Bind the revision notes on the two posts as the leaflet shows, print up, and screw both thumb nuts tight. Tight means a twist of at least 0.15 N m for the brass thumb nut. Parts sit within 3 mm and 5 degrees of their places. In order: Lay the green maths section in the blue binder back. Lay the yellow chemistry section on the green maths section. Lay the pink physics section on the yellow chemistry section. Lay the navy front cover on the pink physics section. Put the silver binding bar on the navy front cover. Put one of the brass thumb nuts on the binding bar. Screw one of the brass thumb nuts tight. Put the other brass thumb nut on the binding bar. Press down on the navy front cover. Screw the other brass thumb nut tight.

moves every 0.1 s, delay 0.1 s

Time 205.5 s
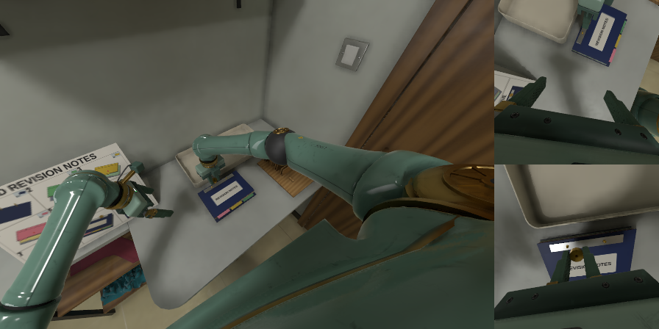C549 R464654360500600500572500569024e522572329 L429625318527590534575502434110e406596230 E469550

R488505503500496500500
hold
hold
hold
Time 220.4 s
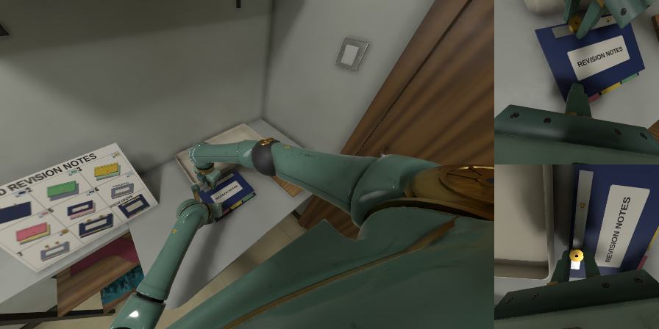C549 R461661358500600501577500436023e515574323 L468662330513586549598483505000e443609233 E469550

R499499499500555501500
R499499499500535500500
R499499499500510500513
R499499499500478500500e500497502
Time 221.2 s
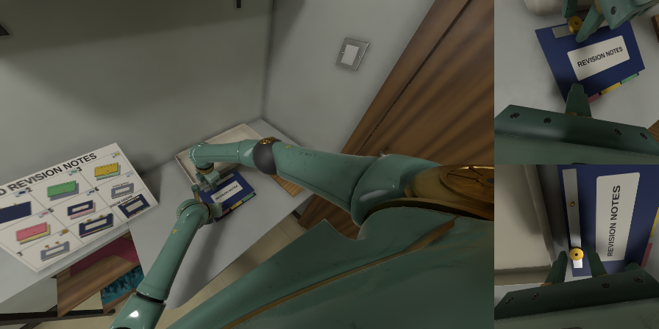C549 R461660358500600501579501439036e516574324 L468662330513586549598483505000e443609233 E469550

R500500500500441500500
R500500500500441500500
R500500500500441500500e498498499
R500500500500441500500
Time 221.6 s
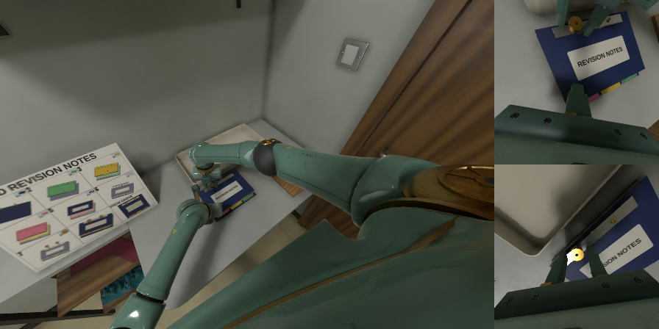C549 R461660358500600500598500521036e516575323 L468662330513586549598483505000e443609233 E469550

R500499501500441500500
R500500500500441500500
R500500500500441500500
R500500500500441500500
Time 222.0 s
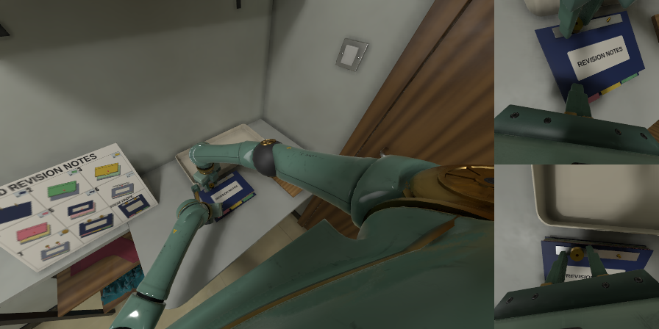C549 R461660358499600500547500589036e516575323 L468663330513586549598483505000e443609233 E469550

R500500500500441500500
R500500500500441500500e499498502
R500500500500440500500
R500499501500441500500
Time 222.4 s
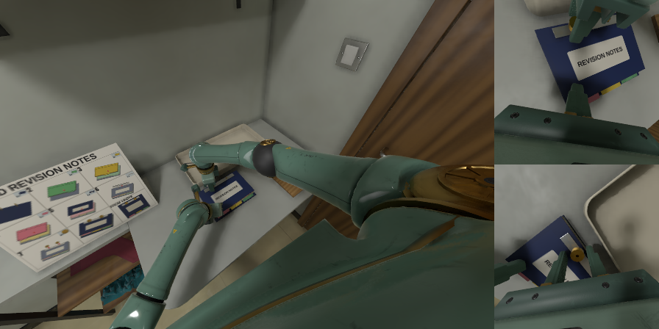C549 R461660358500600500462500592036e516575323 L468662330513586549598483505000e443609233 E469550

R500500500500441500500
R500500500500441500500
R500500500500441500500
R500500500500441501500
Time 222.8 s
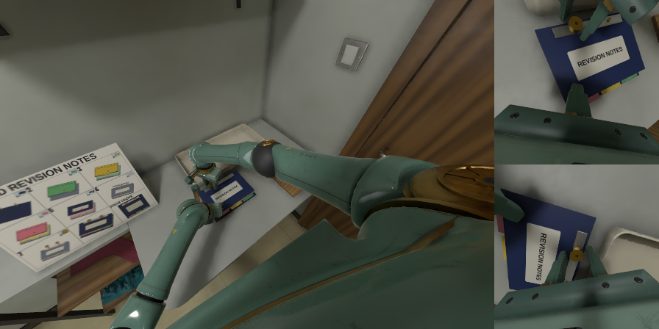C549 R461660358500600500405500530036e516575323 L468662330513586549598483505000e443609233 E469550

R500500500500441501500
R500500500500441500500e501497501
R500500500501440500500
R500500500500440500500
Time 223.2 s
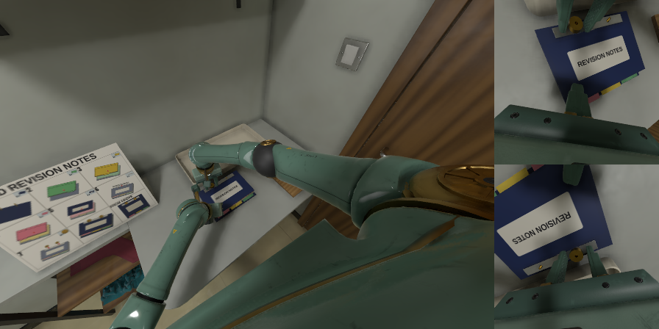C549 R461660358500600500416500446036e516575323 L468662330513586549598483505000e443609233 E469550

R500500500500445500500
R500500500500466501500
R500500500500487500500
hold
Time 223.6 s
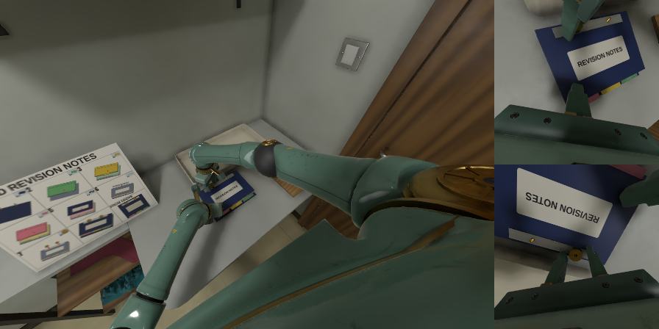C549 R461660358500600500465500406036e517576323 L468662330513586549598483505000e443609233 E469550

hold
R500500500500525501463
R500500500500549501500
R500500500500559500500e498497500
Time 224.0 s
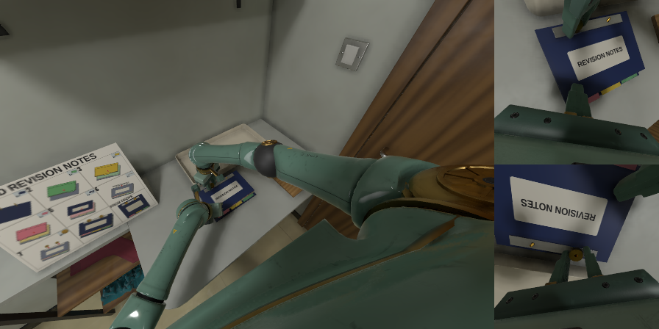C549 R461660358499600501444500417024e517576323 L468662330513586549598483505000e443609233 E469550

R500500500499559500500
R500500500499559500500
R500500500500559500500
R500500500500559500500
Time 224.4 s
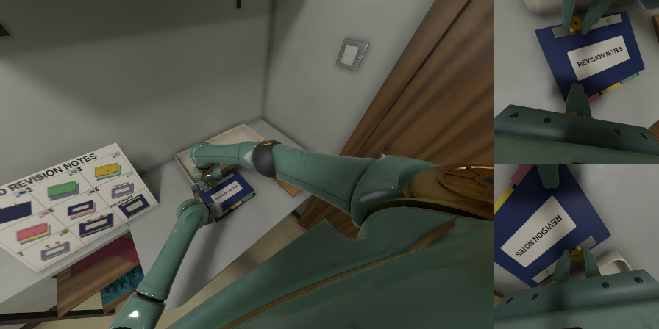C549 R461660358500600500401500489024e516575323 L468662330513586549598483505000e443609233 E469550

R500500500500559500500
R500500500500559500500e499497501
R500500500500559500500
R500499500500559500500
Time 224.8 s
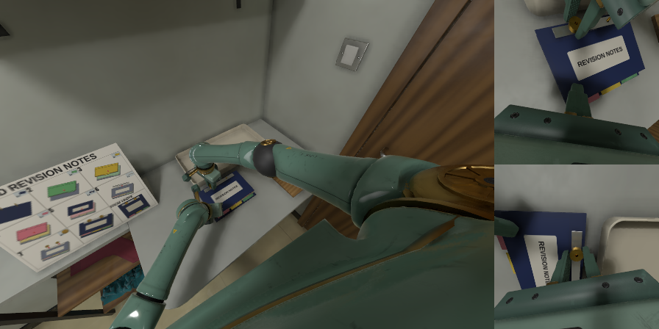C549 R461661358499600501428499569024e516575323 L468662330513586549598483505000e443609233 E469550

R500499500500560500500
R500499500500560500500
R500499500500559500500
R500499500499559500500e499498502
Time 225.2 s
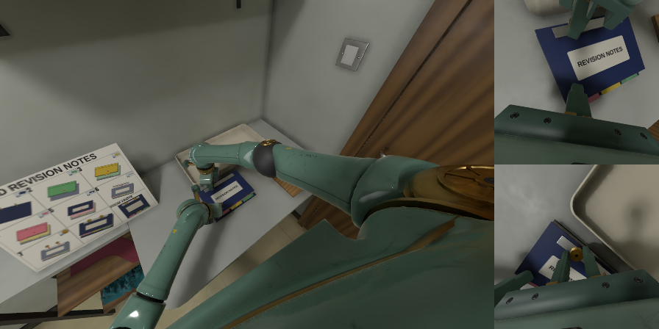C549 R461661358500600501507499600024e516575323 L468662330513586549598483505000e443609233 E469550

R500499499500559500500
R500499499500559500500
R500499499500559500500
R500499499500559500500
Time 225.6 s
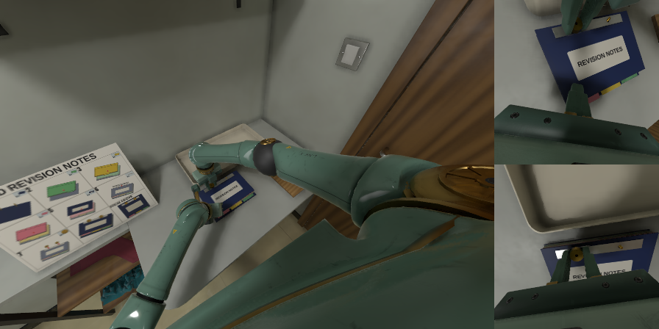C549 R461660358500600501581500559024e516575323 L468662330513586549598483505000e443609233 E469550

R500499499500559500500e499497500
R500499499500559501500
R500499499500559501500
R500499500499559500500
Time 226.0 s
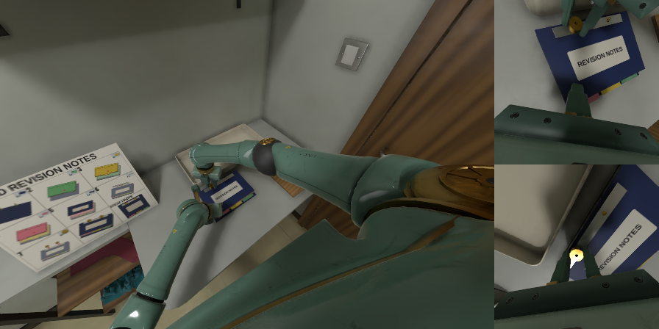C549 R461661358500600501597500476024e516574323 L468662330513586549598483505000e443609233 E469550

R500499500499559500500
R499499500500559500500
R500499500500556500500e501497503
R500499500500535500500
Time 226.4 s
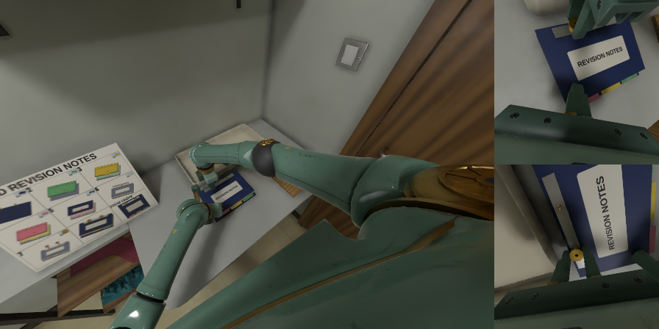C549 R461661358500600500544500410024e515575323 L468662330513586549598483505000e443609233 E469550

R500499500500509500512
R500499500500478500500
R500499500500454500500
R500500499500443500500
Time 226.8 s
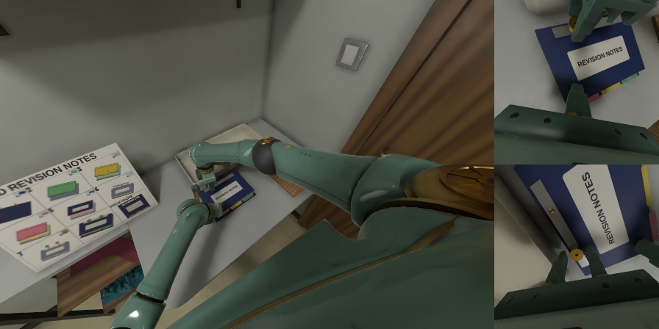C549 R461660358500600500546500411036e516574324 L468662330513586549598483505000e443609233 E469550

R500501500500441500500
R500500500500441500500
R500500500500440500500
R500500500500440500500e500498501
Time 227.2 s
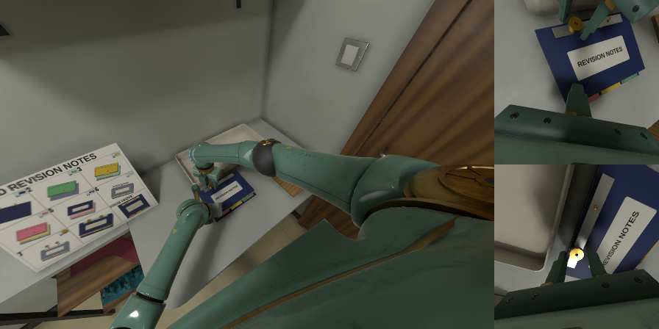C549 R461660358500600500598500478036e516575323 L468662330513586549598483505000e443609233 E469550

R500500500500441500500
R500499500500441500500
R500500500500441500500
R500500500500441500500
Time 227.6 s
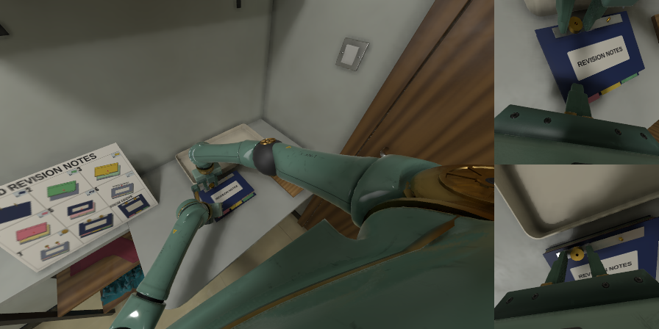C549 R461660358500600500579500562036e516575324 L468662330513586549598483505000e443609233 E469550

R500500500500441500500
R500500500500441500500
R501500500500441500500e499498500
R500500500500441500500
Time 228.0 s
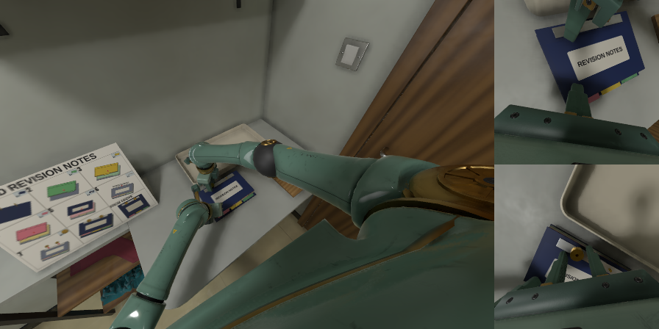C549 R461660358500600500504500600036e516575323 L468662330513586549598483505000e443609233 E469550

R500499501500441500500
R500500500500441500500
R500500500500441500500
R500500500500441500500
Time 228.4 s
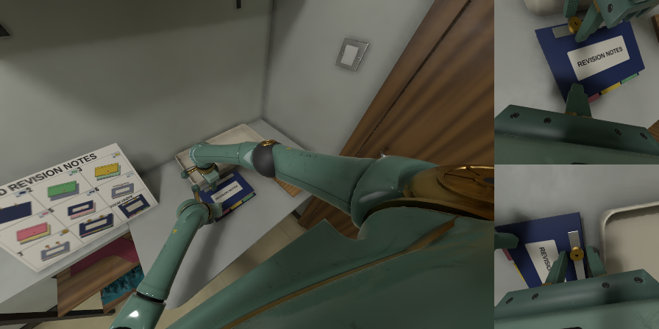C549 R461660358500600500426500567036e516575323 L468662330513586549598483505000e443609233 E469550

R500500500500440500500e501499502
R500500500500440501500
R500500501500441501500
R500500500500441500500
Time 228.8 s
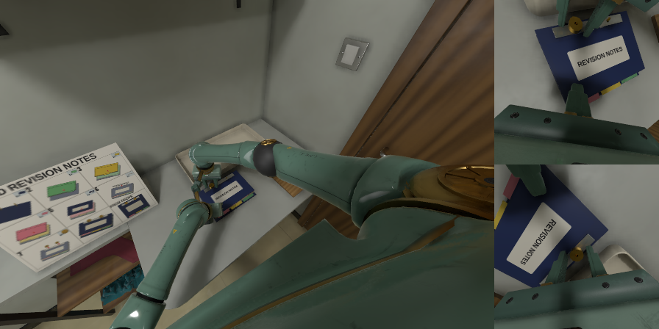C549 R461660358500600500401500485036e516575323 L469662330513586549598483505000e443609233 E469550

R500500500500441500500
R500500500500441500500
R500500500500445500500e500498501
R500500500500465500500
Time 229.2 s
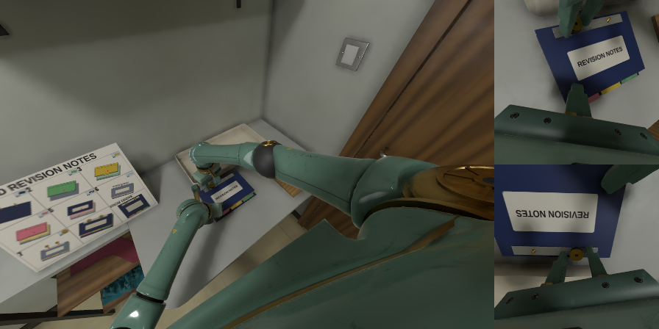C549 R461660358500600500447500415036e516576323 L468662330513586549598483505000e443609233 E469550

R500500500500487501500
hold
R500500500
hold
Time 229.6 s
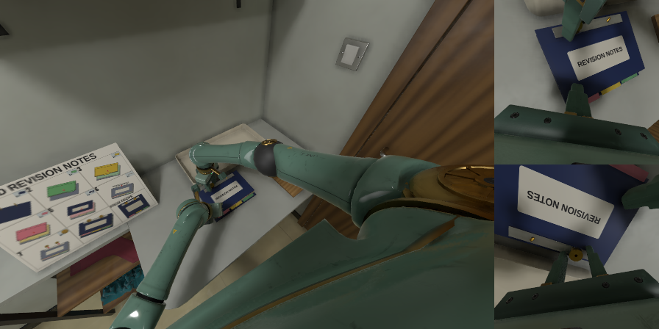C549 R461660358499600500466500406036e517575323 L468662330513586549598483505000e443609233 E469550

hold
hold
R500500501
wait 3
R499500500500524500464
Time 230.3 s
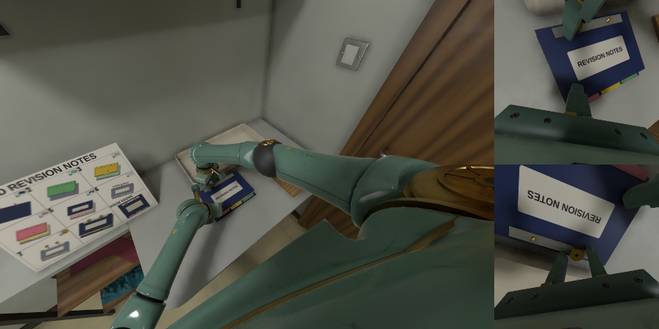C549 R461660358499600500466500406036e516575323 L468662330513586549598483505000e443609233 E469550

R500500500500549500500
R500500500500559500500
R500500500500559499500
R500500499500559500500e497498500
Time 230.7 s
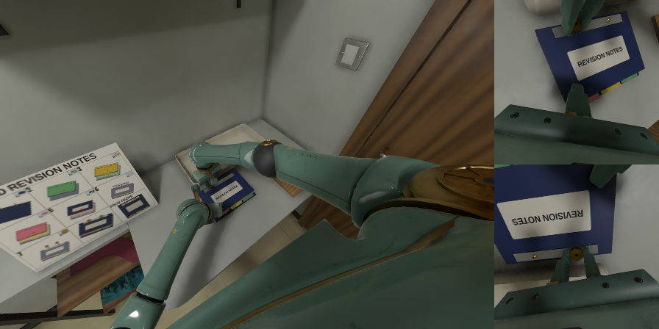C549 R461660358499600500421500439024e516576323 L468662330513586549598483505000e443609233 E469550

R500500499500559500500
R500500499500560500500
R499500499500560500500
R499499499499559500500
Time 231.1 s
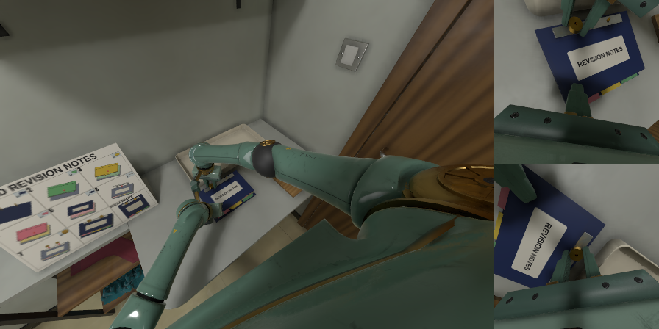C549 R461661359500600501402500522024e516575323 L468663330513586549598483505000e443609233 E469550

R499499499499559500500
R499499500500559500500e500497502
R499499500500559500500
R499499500500559500500
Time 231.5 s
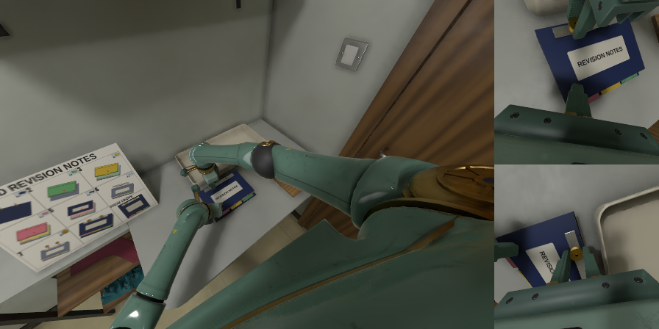C549 R461661358500600500454500589024e515575323 L468662330513586549598483505000e443609233 E469550

R499499500500560501500
R499499500500560501500
R499499500500559500500
R499499500500559500500e498497501
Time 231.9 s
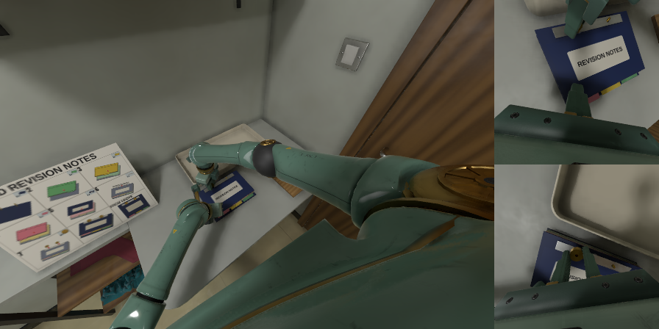C549 R461660358500600500539500592023e516575323 L468662330513586549598483505000e443609233 E469550

R499499500500559500500
R499499500500559500500
R499499500500559500500
R499499500500559500500
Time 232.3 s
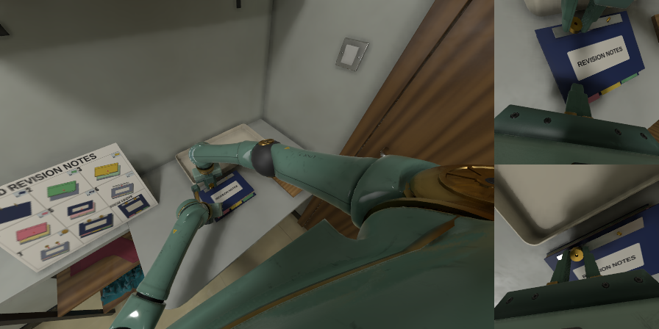C549 R461661358500600500596500529023e515575323 L468662330513586549598483505000e443609233 E469550

R499499500500560500500
R499499500501560500500e501497503
R499499500501559500500
R499499500500559500500
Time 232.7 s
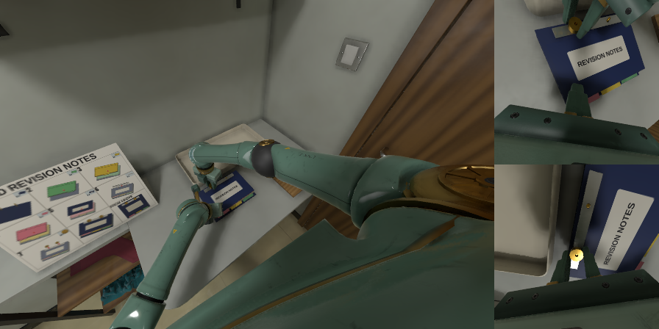C549 R461661358500600500584500445023e515574323 L468662330513586549598483505000e443609233 E469550

R499499500500555501500
R499499500500535501500
R499499500500509500513
R499499500500478500500
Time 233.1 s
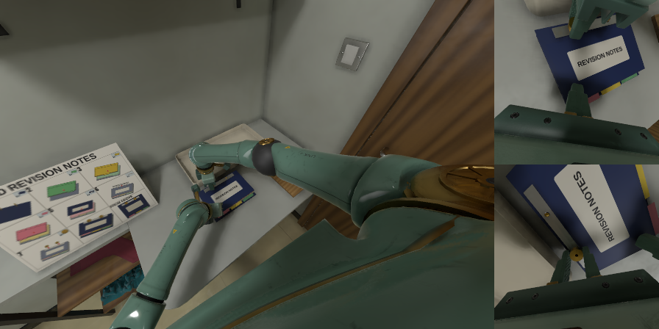C549 R461660358500600500526500403023e516574323 L468662330513586549598483505000e443609233 E469550

R500500500500454500500
R501500500500443500500e501498501
R501500500500441500500
R500500501500441500500
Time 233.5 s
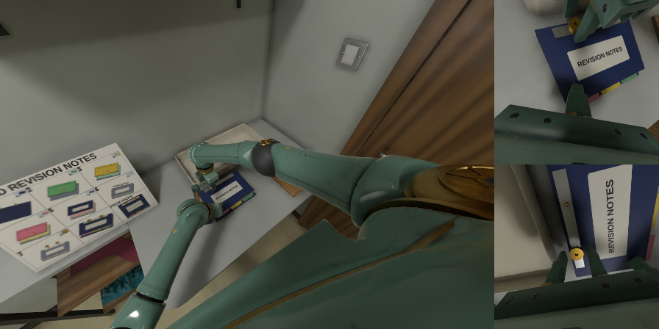C549 R460660358500600500572500430036e515574323 L468662330513586549598483505000e443609233 E469550

R501501500500441500500
R500500500500441500500
R500500500500441500500
R500499500500440500500
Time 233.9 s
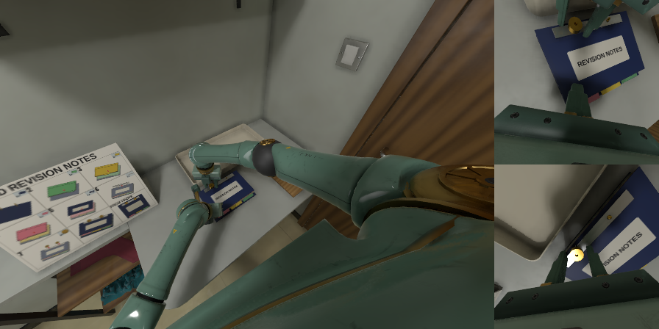C549 R461661358500600501599500510036e516575323 L468662330513586549598483505000e443609233 E469550

R500499500500441500500
R500500500500441500500e498497500
R500500500500441500500
R500499500500441500500
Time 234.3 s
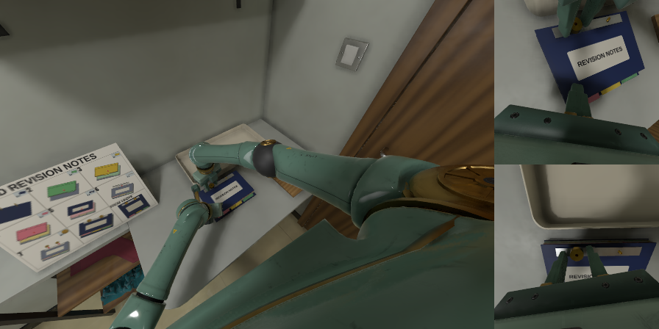C549 R461661358499600500556500583036e516575323 L468662330513586549598483505000e443609233 E469550

R500500500500441500500
R500500500500441500500
R500500500500441500500
R500500500500440500500
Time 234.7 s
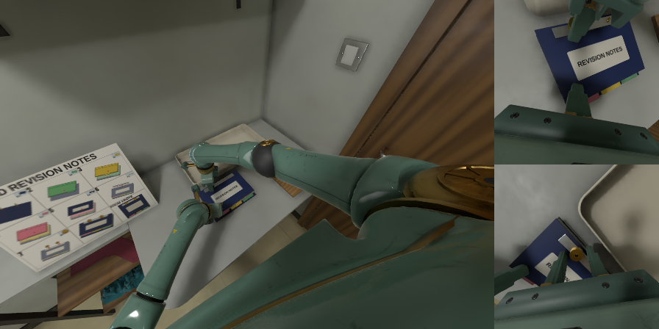C549 R460661358499600500472500596036e515575323 L468663330513586549598483505000e443609233 E469550

R500500500501440500500
R500500500500441500500e501498502
R500500500500441500500
R500500501500441500500
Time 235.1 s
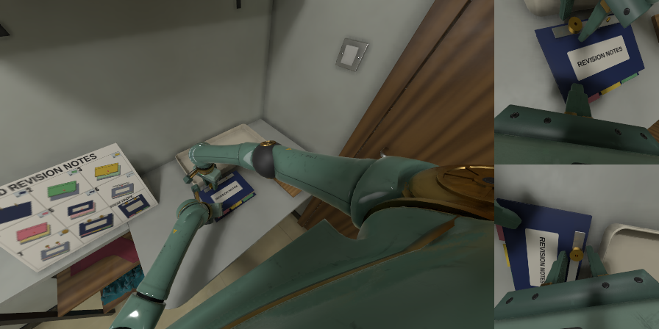C549 R461660358500600500408500539036e515575323 L468662330513586549598483505000e443609233 E469550

R500500500500441500500
R500500500500441500500
R500500500500441501500
R500500500500441501500
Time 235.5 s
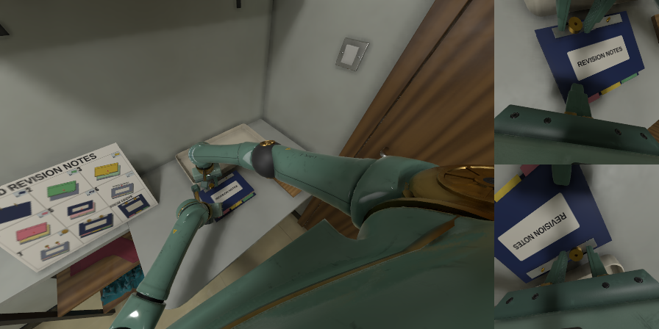C549 R460660358500600500411500455036e515575322 L468662330513586549598483505000e443609233 E469550

R500500500500445500500e500498501
R500500500500465500500
R500500500500487500500
hold
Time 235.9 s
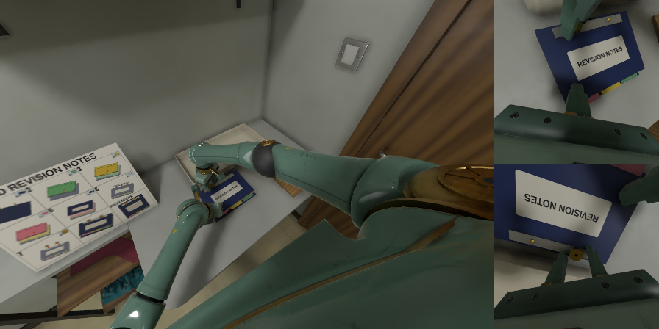C549 R461660358500600500464500407036e516575323 L468662330513586549598483505000e443609233 E469550

hold
R499499500500525500463
R499499500500549500500
R500500500500559500500
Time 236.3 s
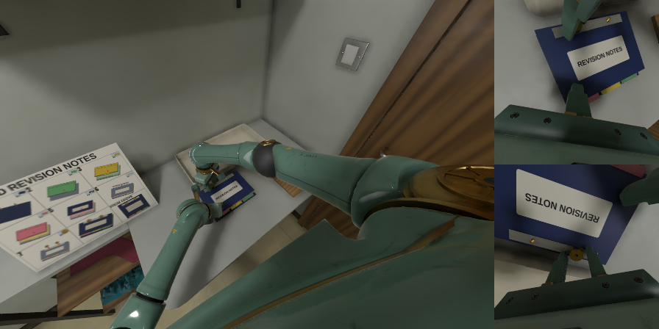C549 R461660358500600500453500412024e516575323 L468662330513586549598483505000e443609233 E469550

R500500500500559500500
R500500500500559500500e499497501
R500500500500559500500
R500500500500560500500
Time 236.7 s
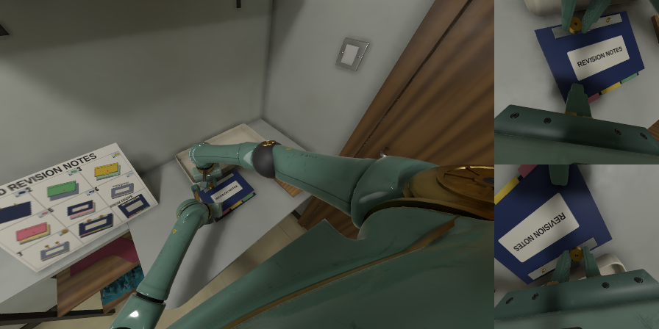C549 R461660358500600500402500478024e516575323 L468662330513586549598483505000e443609233 E469550

R500500500500560500500
R500499500500559500500
R500499500500559500500
R500499500500560500500
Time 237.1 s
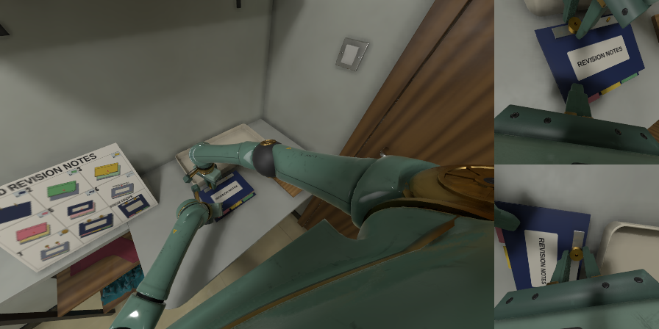C549 R461660358500600500421499561024e516575323 L468662330513586549598483505000e443609233 E469550

R500499500500560500500e497498501
R500499500500559500500
R500499500500559500500
R500499500500560500500
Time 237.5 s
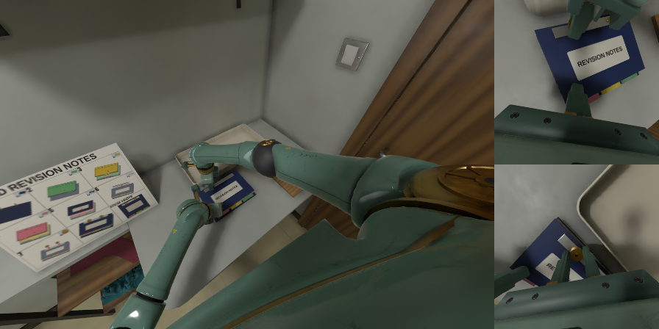C549 R461661358500600501496499600024e516575323 L468662330513586549598483505000e443609233 E469550

R500499500500560500500
R500499500500559500500e498497501
R500499500500559500500
R500499500500560500500
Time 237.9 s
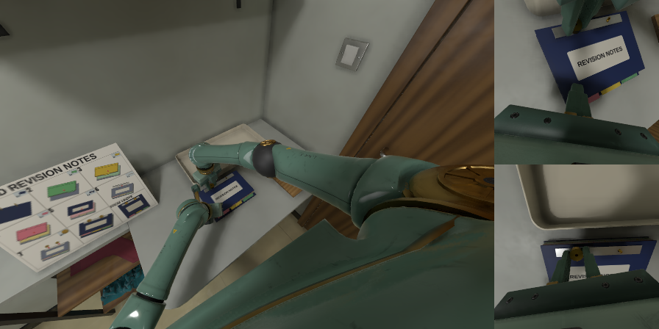C549 R461661358500600501574500567024e516575323 L468662330513586549598483505000e443609233 E469550

R500499500500560500500
R500499500500560500500
R500499500500560500500
R500499500500560501500e500498504
